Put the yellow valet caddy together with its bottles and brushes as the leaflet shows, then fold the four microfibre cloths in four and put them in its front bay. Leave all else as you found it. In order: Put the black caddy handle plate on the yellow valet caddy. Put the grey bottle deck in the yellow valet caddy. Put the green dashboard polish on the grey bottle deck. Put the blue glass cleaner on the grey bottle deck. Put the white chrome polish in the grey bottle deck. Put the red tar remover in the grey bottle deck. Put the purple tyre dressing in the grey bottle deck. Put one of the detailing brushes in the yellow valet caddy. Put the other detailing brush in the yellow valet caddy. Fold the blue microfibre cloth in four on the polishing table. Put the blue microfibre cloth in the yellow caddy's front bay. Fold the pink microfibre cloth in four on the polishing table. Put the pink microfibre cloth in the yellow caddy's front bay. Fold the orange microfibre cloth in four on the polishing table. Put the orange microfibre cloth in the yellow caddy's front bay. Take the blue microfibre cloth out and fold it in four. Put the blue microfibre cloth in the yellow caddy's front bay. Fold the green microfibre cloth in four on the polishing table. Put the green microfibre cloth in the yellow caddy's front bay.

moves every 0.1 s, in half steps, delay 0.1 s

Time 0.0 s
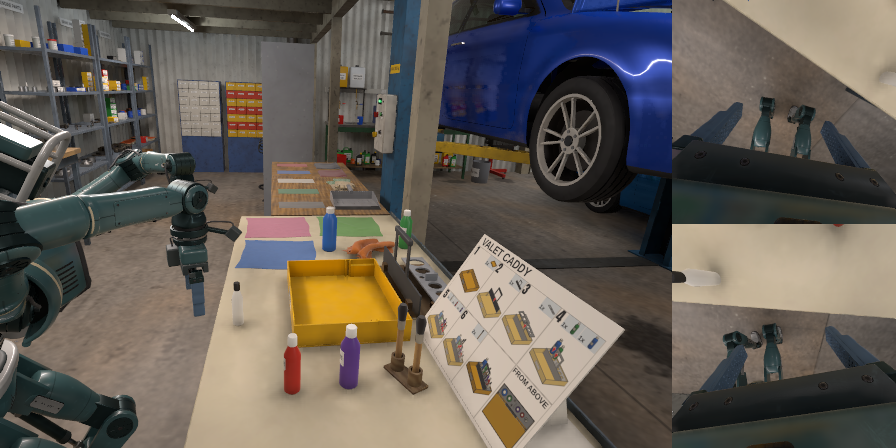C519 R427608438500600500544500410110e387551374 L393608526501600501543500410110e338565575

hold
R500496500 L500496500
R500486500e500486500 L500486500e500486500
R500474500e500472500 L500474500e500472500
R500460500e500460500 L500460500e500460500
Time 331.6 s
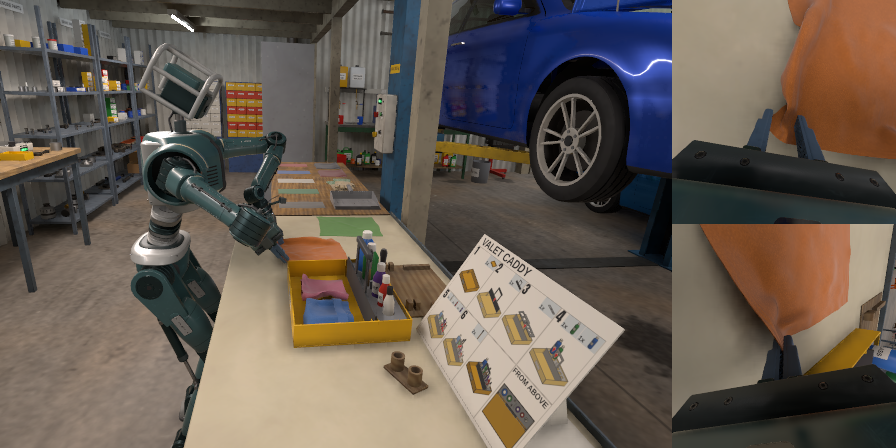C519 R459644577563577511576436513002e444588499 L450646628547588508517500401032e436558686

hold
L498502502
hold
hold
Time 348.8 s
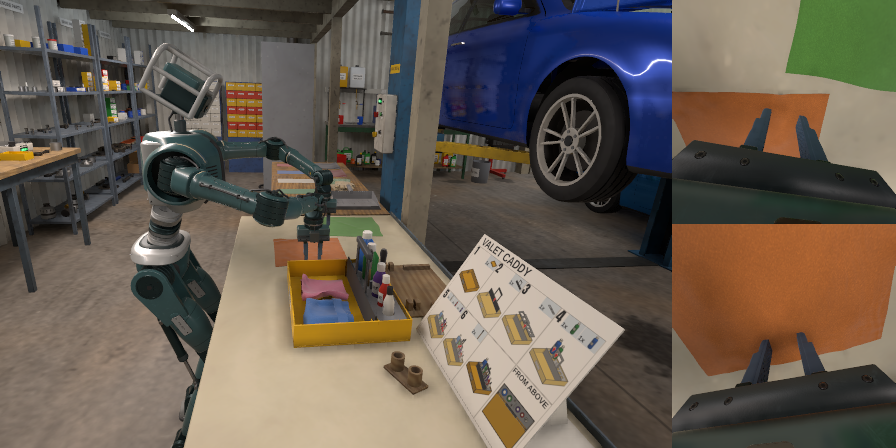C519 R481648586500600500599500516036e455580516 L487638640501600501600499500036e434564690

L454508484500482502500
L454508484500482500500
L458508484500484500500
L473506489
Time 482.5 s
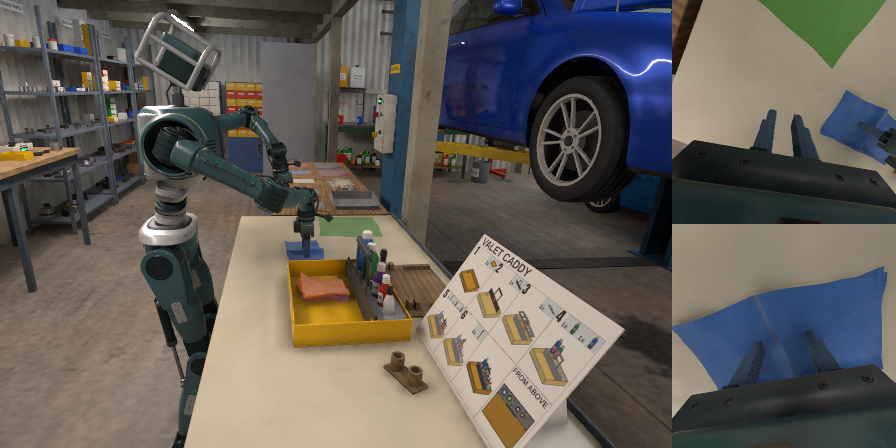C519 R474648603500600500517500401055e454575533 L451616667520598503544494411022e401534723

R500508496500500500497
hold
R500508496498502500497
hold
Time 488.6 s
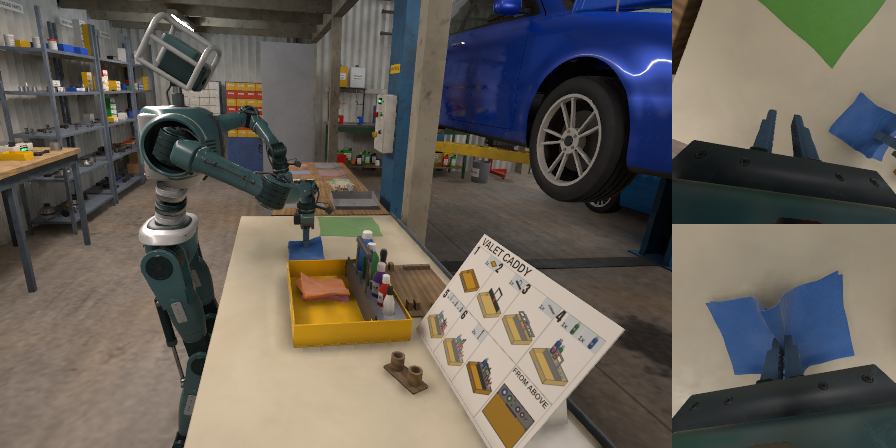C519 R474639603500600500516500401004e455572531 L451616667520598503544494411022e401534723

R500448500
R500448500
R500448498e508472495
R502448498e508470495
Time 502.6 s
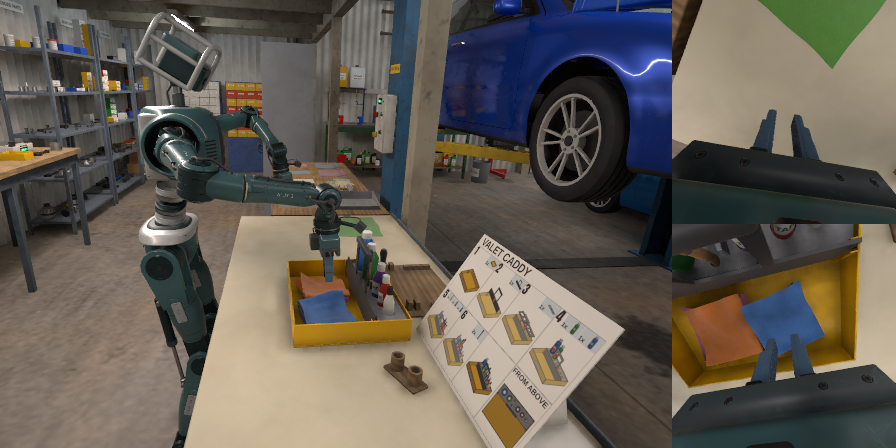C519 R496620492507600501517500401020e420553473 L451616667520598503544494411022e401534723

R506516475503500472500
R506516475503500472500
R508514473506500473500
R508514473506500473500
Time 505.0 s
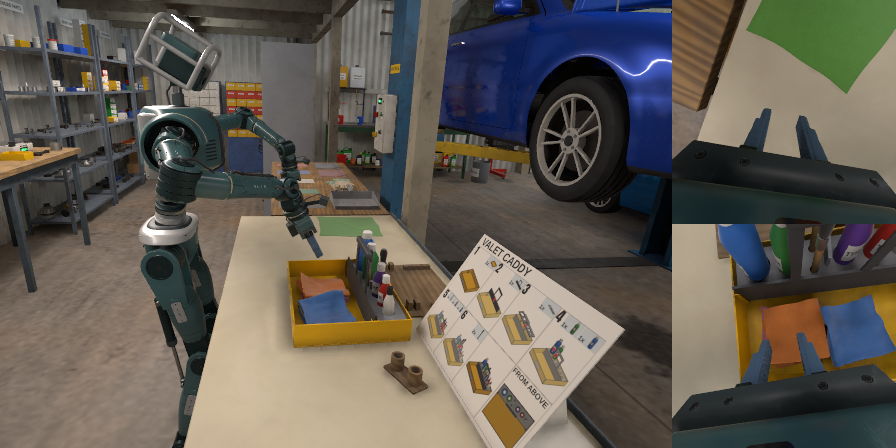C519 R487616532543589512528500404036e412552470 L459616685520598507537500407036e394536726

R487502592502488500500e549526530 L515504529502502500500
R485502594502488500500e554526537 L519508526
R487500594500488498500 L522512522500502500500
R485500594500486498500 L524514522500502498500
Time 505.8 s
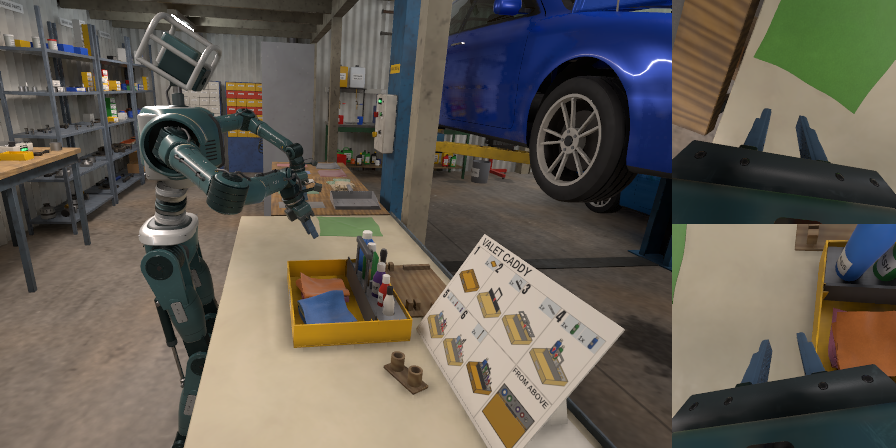C519 R482616570542588521545500411036e434563486 L467620696521597508535500406036e395538726

R487500594500488498500e551518568 L524512522502502498500
R489502593502488498500e547514570 L524512522
R493504591502488498500 L522512520
R500510590502490498500 L522512520500502498500
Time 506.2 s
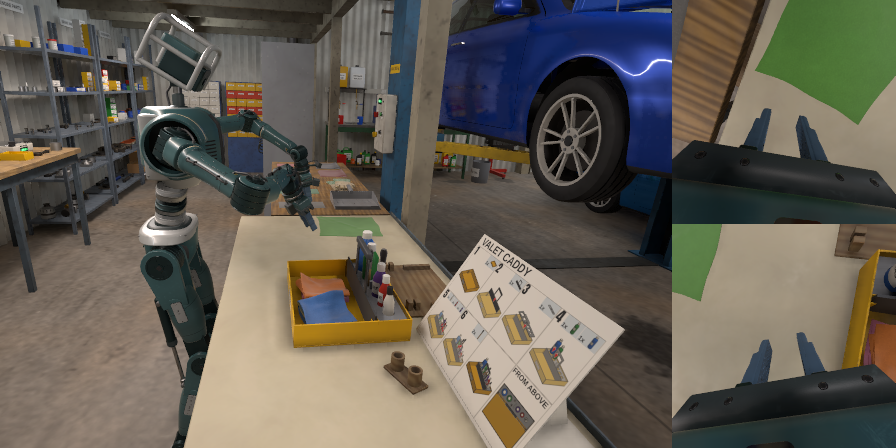C519 R479616590541588525553500415036e445567500 L472622700521597508534501406036e397539725

R508516590502492498500 L522512522
R513518591502492498500 L522514522
R513518591502490498500 L524514522
R513516591502490498500e518510581 L524512522500502498500
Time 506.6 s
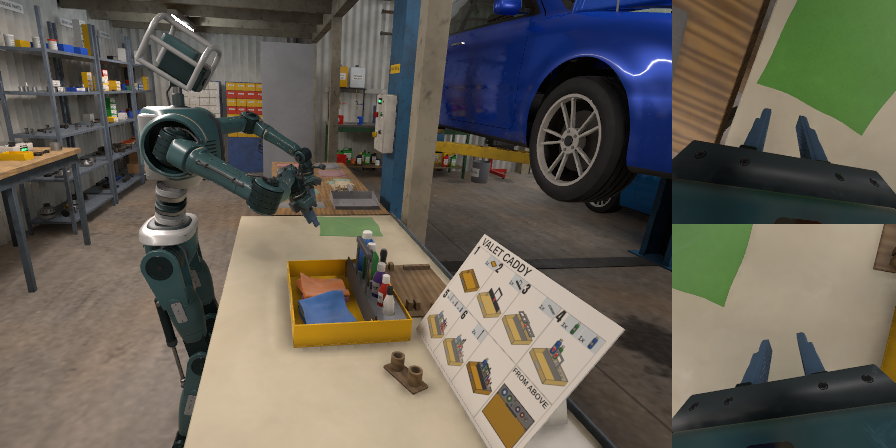C519 R481620609541587529558500418036e452571516 L477625705522597508533500406036e400541724

R512516589504492496500e513508579 L522514522
R513516591504492496500e510506579 L522512522
R512518589502492498500 L522514522502502500500
R513516591502492498500 L522514520
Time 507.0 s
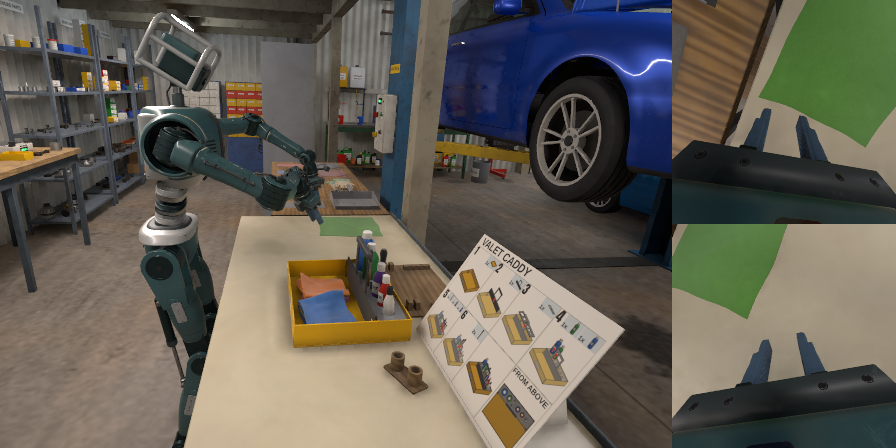C519 R484623628540586532563500422036e455573533 L481628709523597508532500405036e403542722

R512518589504492496500 L520518516
R513518591504492496500 L517524512
R514518589502492498500 L517528508
R516524583502494498500 L515530507
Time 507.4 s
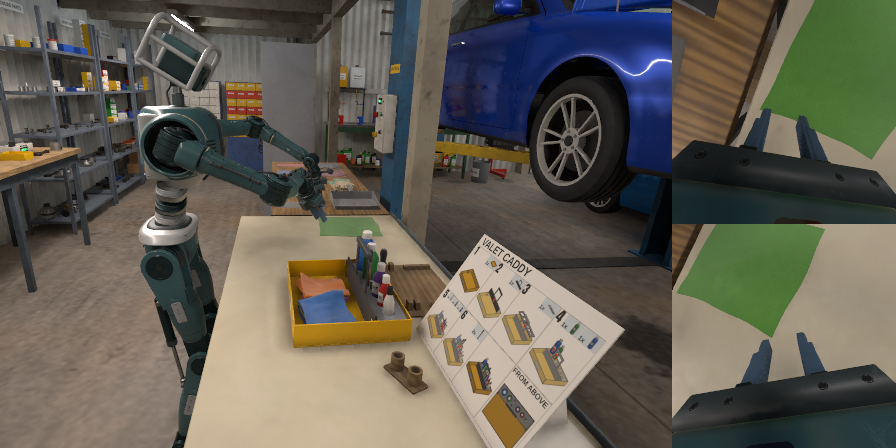C519 R487627647540584536567500426036e454575551 L486632712523597508531501405036e406545720

R519534575502494498500 L515530507
R522552564502496498500 L513530505
R525560552 L513528505
R517542529 L508518503
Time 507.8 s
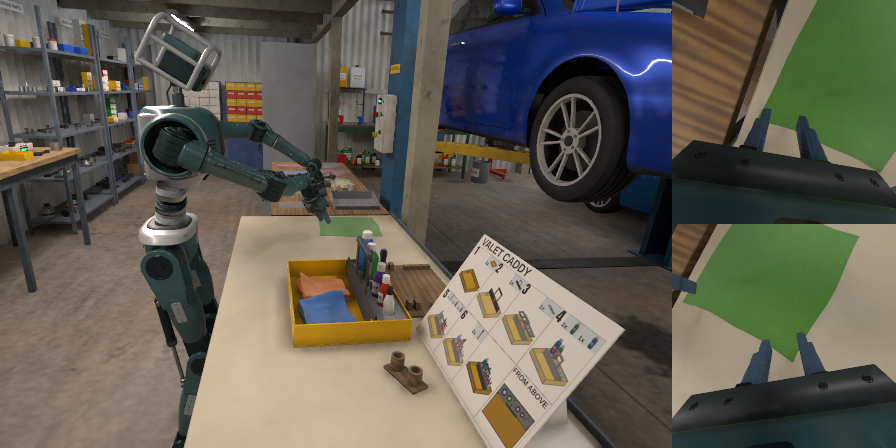C519 R491636662539584538570500428036e448577568 L488638714523597508531501405036e410549717

R507516509
hold
hold
hold
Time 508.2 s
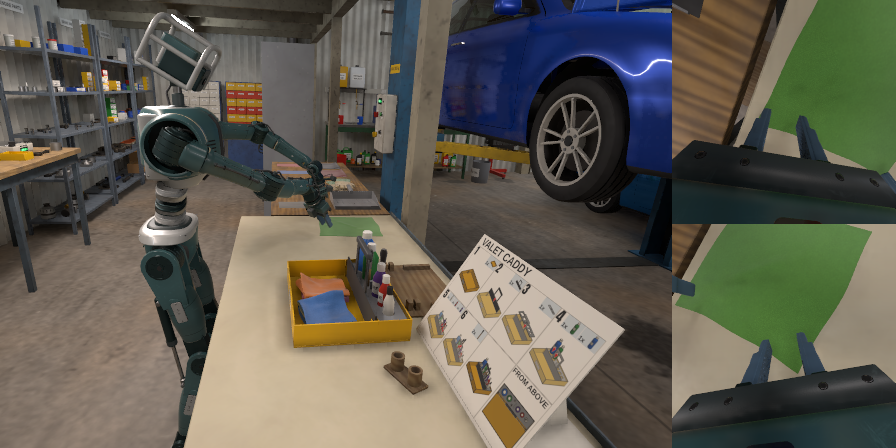C519 R492639664539584538570500428036e445578575 L489640714523597508531501405036e411550716

hold
R504512502 L502512500e509500493
R506524503 L506524497500500498500
R506530503 L506532495
R506528503 L504530498
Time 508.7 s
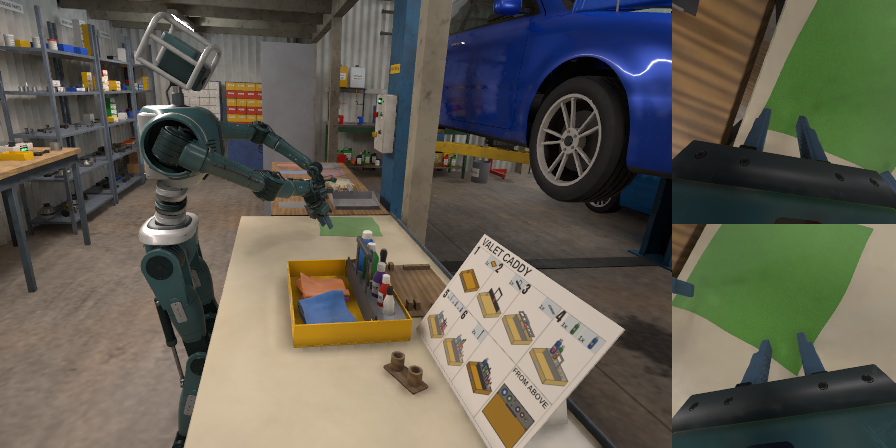C519 R493642665539584538570500428036e443578576 L490642714524597508531501405036e413551715

R504518502 L504518498498500500500
hold
hold
hold
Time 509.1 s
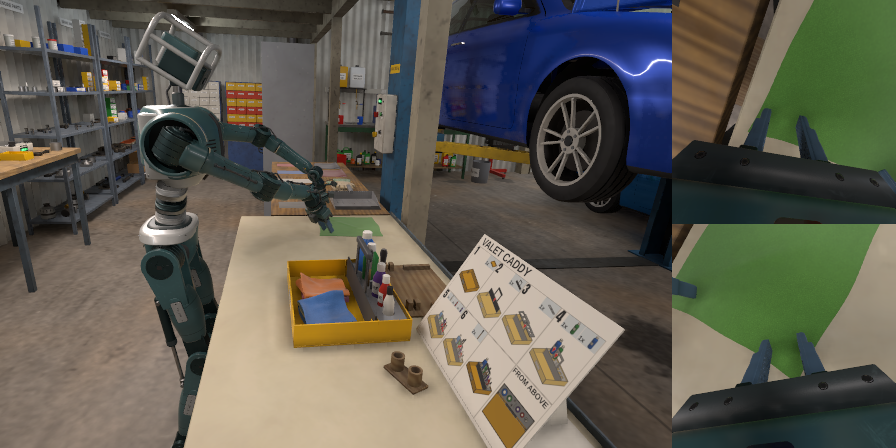C519 R494646665539584538570500428036e441579579 L491646713524597507531500405036e414553714

hold
R502502500 L500502500
R502504502 L498504500
R500506502 L498506500
R498506502 L498506500
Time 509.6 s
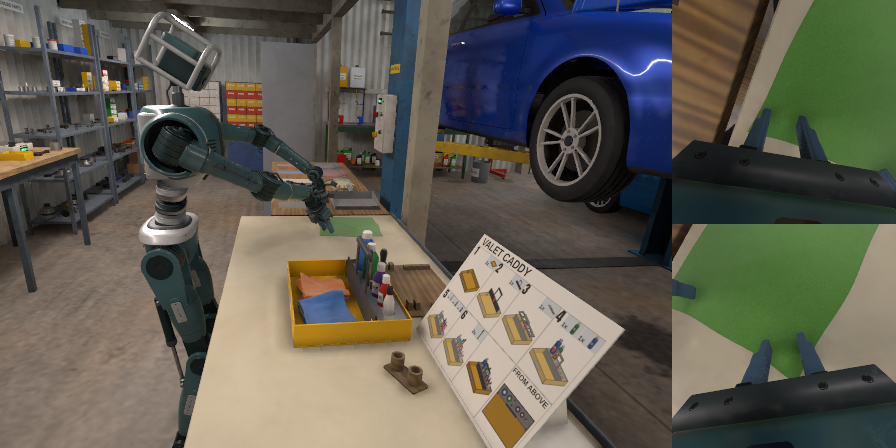C519 R494646665539584538570500428036e441579579 L490646713524597507531500405036e414554714

R500506500 L500504500
L500506500
R500506500
hold
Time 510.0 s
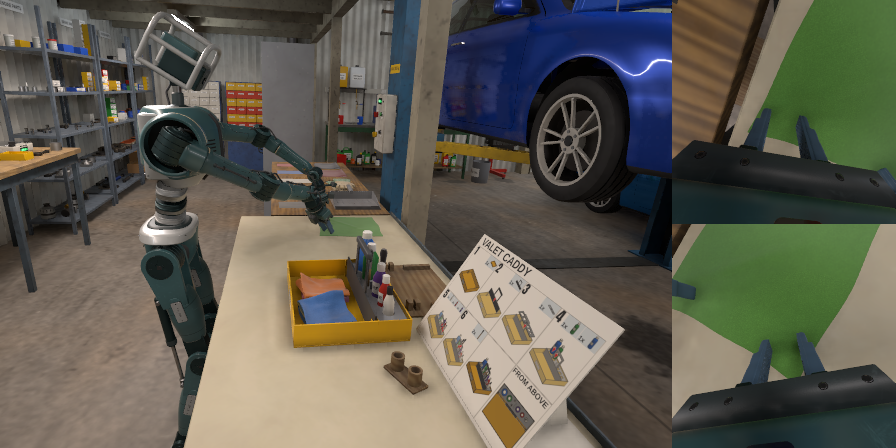C519 R494647665540584538570500428036e440579580 L490647713524597508531500405036e414554714

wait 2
R496506498 L496506496
R491506495 L491506495
R487506491 L485504491
R483508486 L479504488
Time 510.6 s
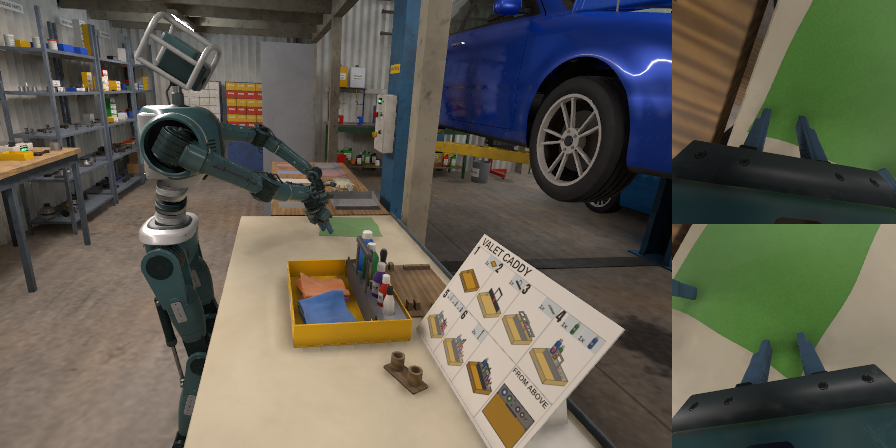C519 R493647665540583538570500428036e441580579 L489647713524597508531500405036e414554714

R476508482 L474504484
R472510481 L470502481
R468510477 L464502477
R463512473 L461500474
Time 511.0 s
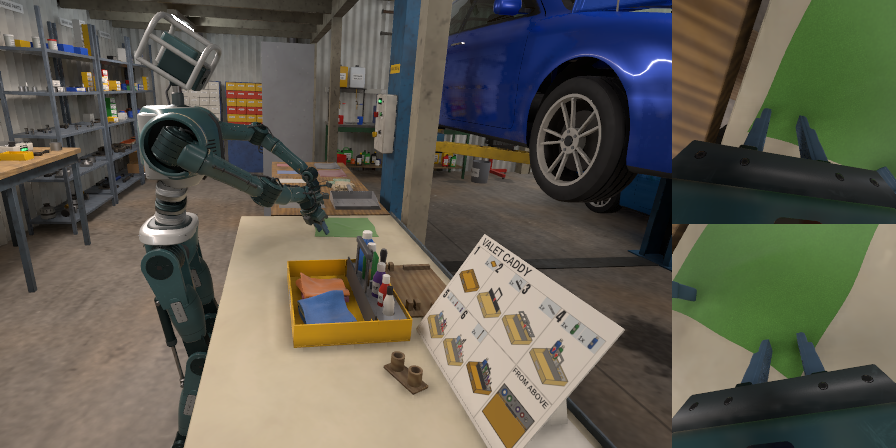C519 R488647662540583539570500428036e443582573 L484647709524597508531500405036e411552717

R459514470 L457500474
R457514468 L455500472
R455516466 L455500472
R455516466 L455502472
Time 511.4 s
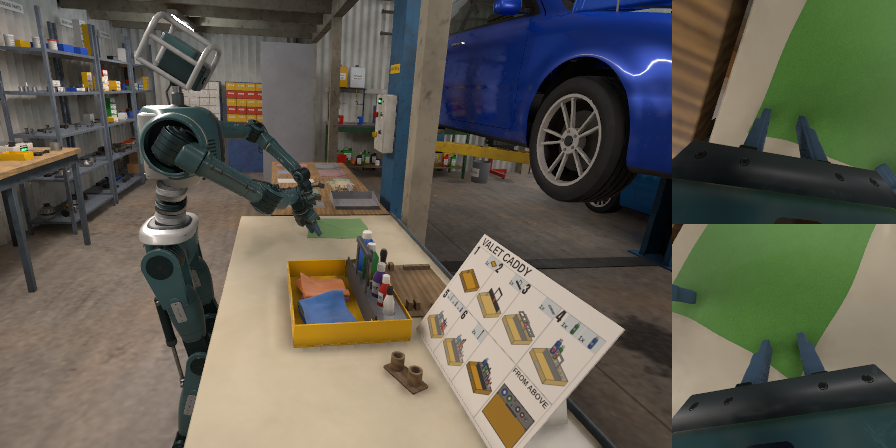C519 R480646657540583539570500428036e445585564 L475647704524597507531500405036e406549720

R455516466 L455504470
R455518466 L455504470
R454518464 L453506470
R454518464 L453504472
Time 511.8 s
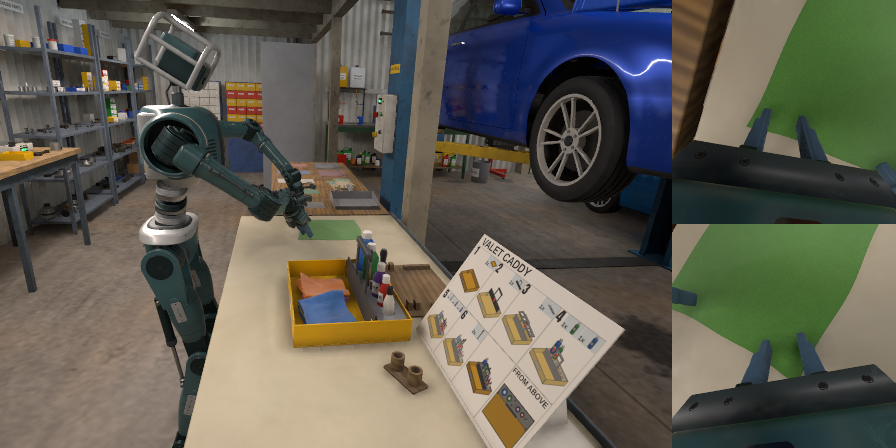C519 R471646651541582540569500428036e445589556 L465647697524597508531500405036e401549723

R454518464 L453500472
R455518466 L455500472
R455518466 L455500472
R454518464 L455500472
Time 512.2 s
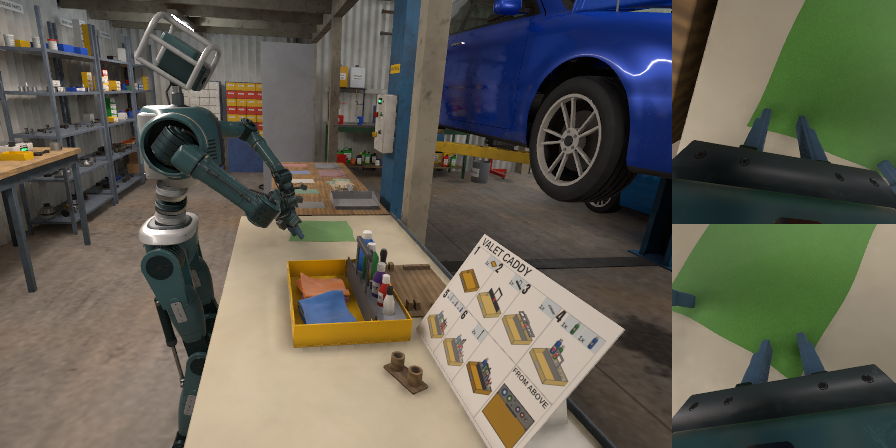C519 R463646645541582540569501428036e444592550 L456647692524597507531499405036e396549725

R455518466 L457502474
R457518468 L459504474
R459518470 L462506476
R463518469 L464506477
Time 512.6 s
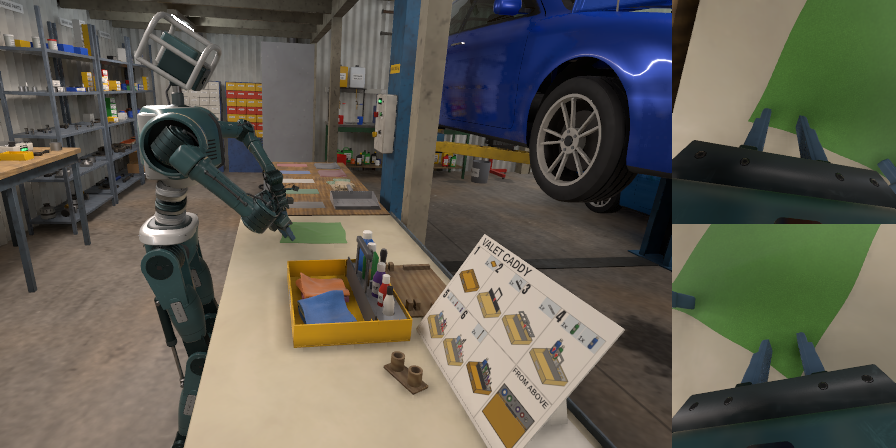C519 R454646640541582540569501428036e442594544 L447647686524597507531499405036e393550727

R465516471 L466504479500500502500
R468516475 L468502481
R472516479 L474500484
R476514480 L481500488
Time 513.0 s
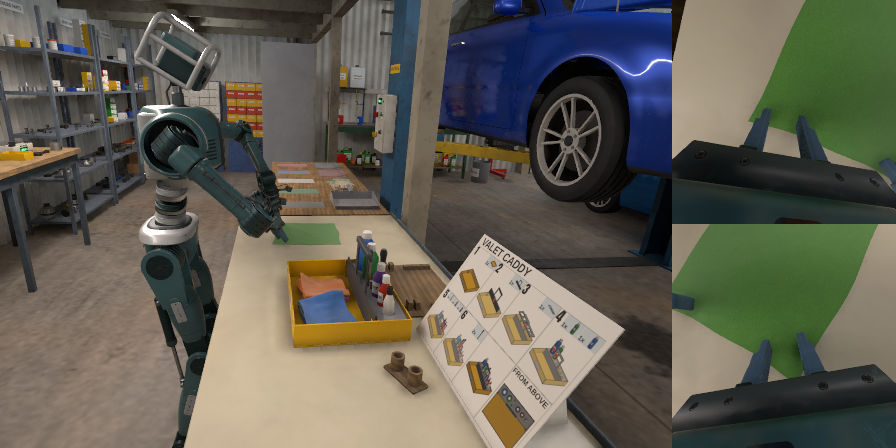C519 R448646636541582540569501428036e440596540 L440647682524597508531500405036e391551727

R484514483 L487502493
R489514487 L491502495
hold
hold
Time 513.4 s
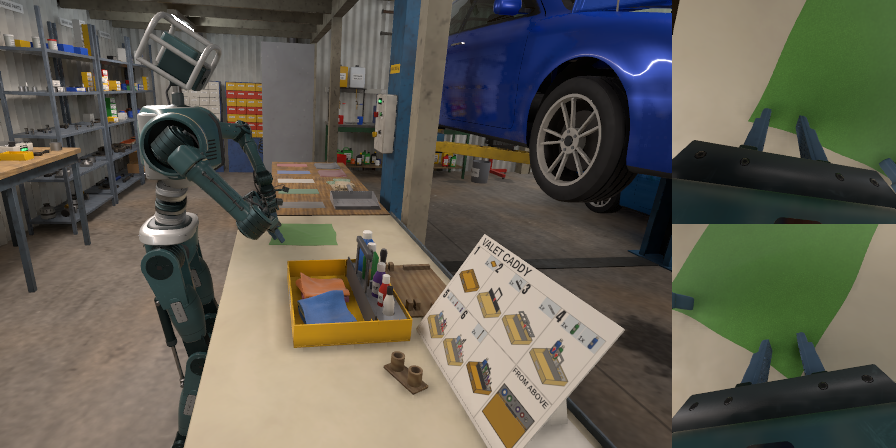C519 R445646634541582540569501428036e439597539 L437647680524597507531500405036e390552728

R497512494 L500502500
hold
R497510494 L500498500
R498492496 L502480500500498500500e486498505
R500474496494498503500 L506460501498494500500e475496508
R508468501492492503500 L512462501496484502500
